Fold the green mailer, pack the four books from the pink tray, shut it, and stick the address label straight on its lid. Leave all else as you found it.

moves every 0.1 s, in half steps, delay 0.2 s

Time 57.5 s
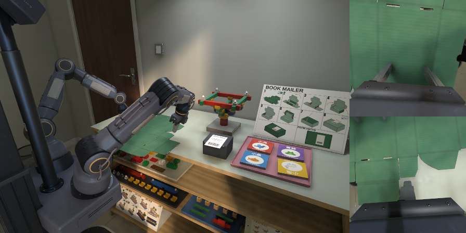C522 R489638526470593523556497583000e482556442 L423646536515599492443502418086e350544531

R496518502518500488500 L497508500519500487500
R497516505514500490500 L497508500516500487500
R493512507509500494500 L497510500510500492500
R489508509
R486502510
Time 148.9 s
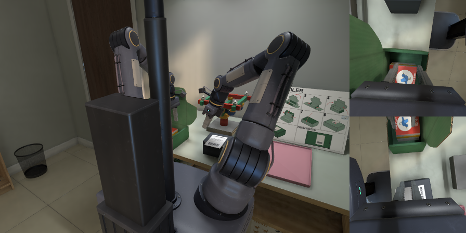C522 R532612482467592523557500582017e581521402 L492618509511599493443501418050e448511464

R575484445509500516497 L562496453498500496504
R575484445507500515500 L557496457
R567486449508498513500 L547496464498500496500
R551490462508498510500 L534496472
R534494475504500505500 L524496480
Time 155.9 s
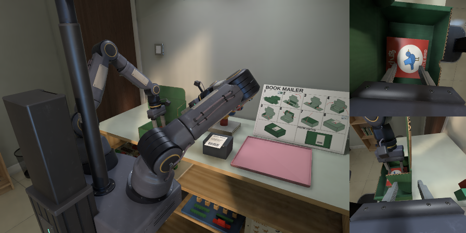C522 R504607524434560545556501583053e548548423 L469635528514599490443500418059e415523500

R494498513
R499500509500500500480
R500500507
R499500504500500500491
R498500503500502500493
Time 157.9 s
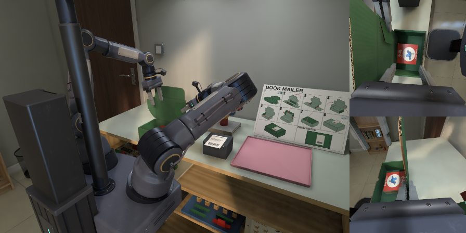C522 R502607529433557546557500582006e548551427 L469590527519598497443508418062e398511484

R500506497 L550426520508500496500
L570450539508500496500
L584472551505500496500
R498506499 L587484553505500496500
L587490553505500496500
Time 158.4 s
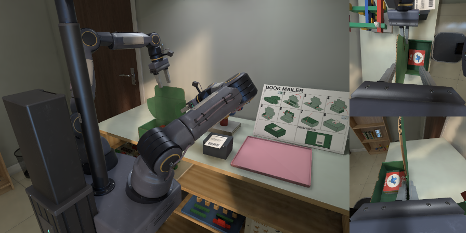C522 R502607529432557547557500582006e548552426 L485569535523597503444516419062e408512485

L581494552505500496500
L564518542505500496500
L539540525
L516546511
L505540503
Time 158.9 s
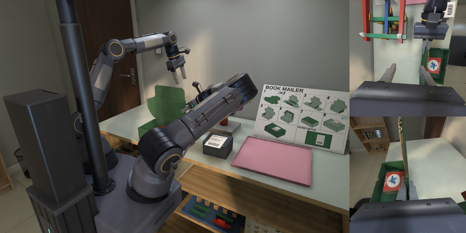C522 R502608529432557547557500583006e548552426 L503571546525597507444520420062e426522493

L498524499
hold
hold
L483498479
L468500458498500499500
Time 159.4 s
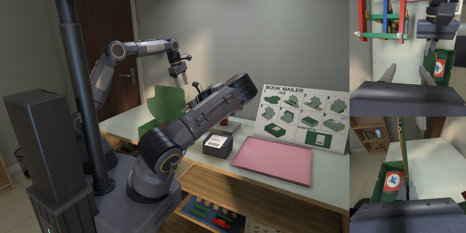C522 R501608529432557547557500582006e548552426 L504578547526596507444521420062e427523494

L468500456496500502500
L473506462495500504500
R502502501 L477518467492500504500
L477530467491500506500
L481544472493500507503
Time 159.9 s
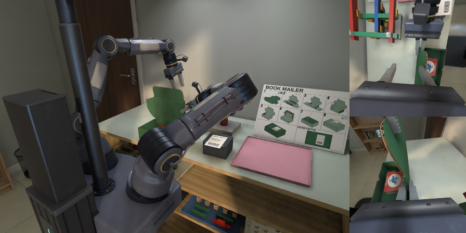C522 R501608528432557546556500583008e548552426 L498579538525597505444518419062e420518490

R503498502500504500495 L483552479493502507503
R503496502500504500495 L483558479491502506503
R503496502499502502495 L486562485494500505500
R503498502 L492556497498500503500
R503498502499504502500 L500550507
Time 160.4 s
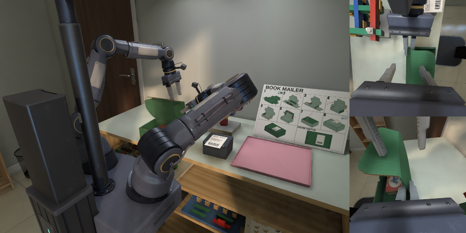C522 R501608528432558546555499583008e548552427 L494591531519598496443508418064e418517491

L509542516
L512532518500500500500
L508520513
L504506505
L492486490
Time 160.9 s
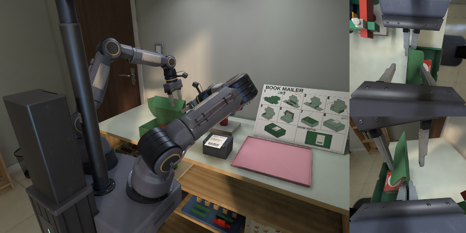C522 R502608529432557547556499583005e548552427 L495600534518598495443506418065e422521494

L486466478
L490448486504500498500e486482478
L500438500505500496497e495488482
L501432508502500497497
L491432513501500496489
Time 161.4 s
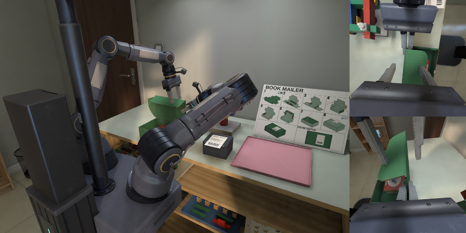C522 R502608529433557547557499582005e548552426 L494590532520598497443509418065e419517490

L464452534496502492500
L440482555490502490479
L427500566487500491500
L426506568485500490490
L426508568485502490500
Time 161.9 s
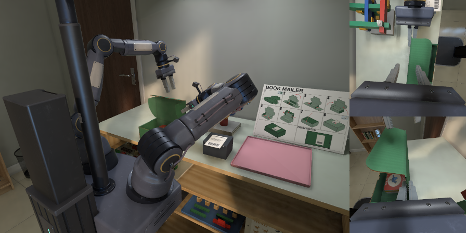C522 R502608529433557547557500582005e548552426 L485581542525597493443508418044e413517492

L425508565487502491490
L425508565485500490500
L430512566484500489493
L439530563483500483500
L456548552482500480497
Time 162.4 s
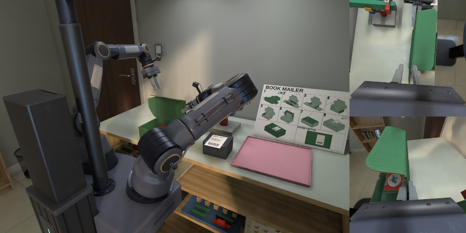C522 R502608529433557547557500582005e548552426 L465583561534592479443502418017e405524504

L469562537485500480500
L483564517490500483500
L489556505494500491500
L495542497
L499522494
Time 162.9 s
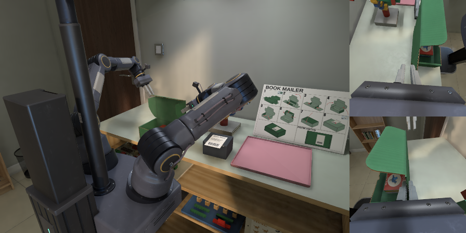C522 R502608529433557547557500582005e548552426 L456598572548581467443500418014e400538517

L498506496
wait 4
L500498497
hold
hold
L502498501500502500500
L504498505500504500508
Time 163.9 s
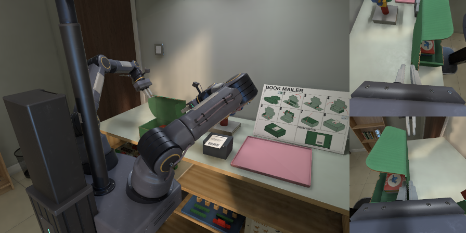C522 R502608529433557547557500582005e548552426 L455602571548581467443500418014e399540518

L504500501
L505502493500502500520
L501502491
L499502492500500500536
L496504485496498495500
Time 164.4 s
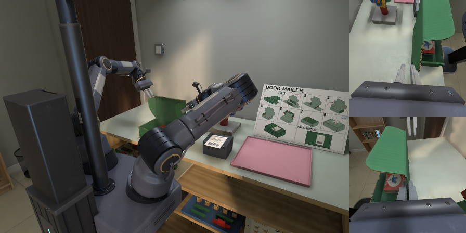C522 R502608529433557547557500582005e548552426 L457602571548581465441500419019e400541519

L494508474492500490514
L496508463492500487500
L503510458490500486500
L510510454489500485500
L516508455489500485500e491494496
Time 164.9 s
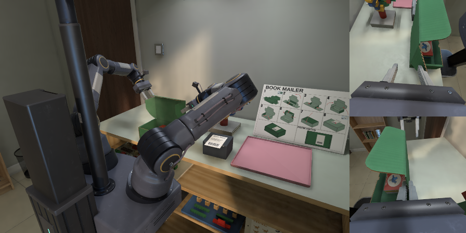C522 R502608529432557546556499583005e548552426 L456604567553576462442500419054e396539518

L523508460490500486500
L527508465490500486500
L529508469489500485500
L533506474490500486493
L527502485494500491500
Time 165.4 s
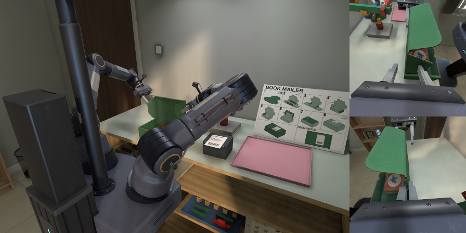C522 R502608529432557546556500583005e548552426 L460606556562564455442500419054e393538517

L519500494498500496476
L513498499
L509498501501498498477
L506498502
L504498501500500500491
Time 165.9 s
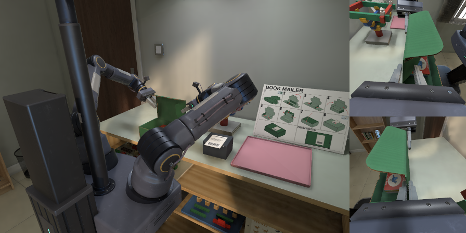C522 R502608529433557547557500582005e548552426 L466607553566557452441500419025e394540519

L504498498502500501493
L505498493
L505498493500500500500
L505498493
hold
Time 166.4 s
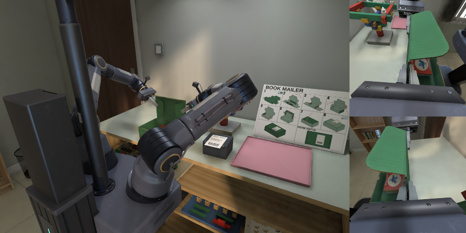C522 R502608529432557547557500582005e548552426 L467607554566558452441500419006e394540519

hold
R497496498500500500510 L503498492500500500507
R496492495 L501498491500500500509
R497490493 L500496493
R505490493 L494492498
R516482487 L483484507
R526474479 L472476519
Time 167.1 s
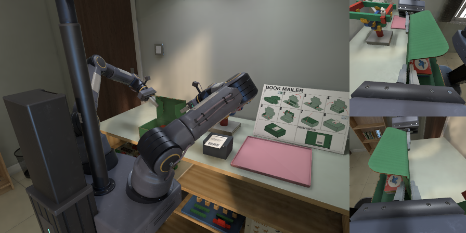C522 R502607528432557546556500583015e548551425 L467607553566558452441500419010e394540518

R539464471 L460466526
R540468464498500496517 L456456528500500503517
R515504450485502480500 L466442518513500519500
R482550439471502461532 L483432503528500537519
R469570432464502450500 L497424491536500547500
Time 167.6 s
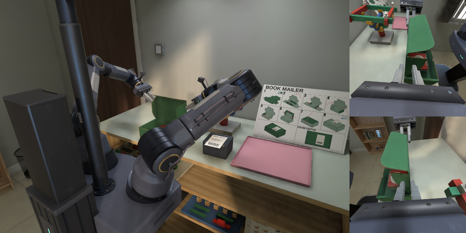C522 R510601521435560546557500582015e547544418 L458598559565560453441500419032e392537516

R471572436465502452518 L509432484536500550511
R474566460478502465500 L537452472532500544500
R473562486487500481500 L563472459527500538506
R476554503 L576490451522500532500
R479546510500500497500 L579498450521500526506
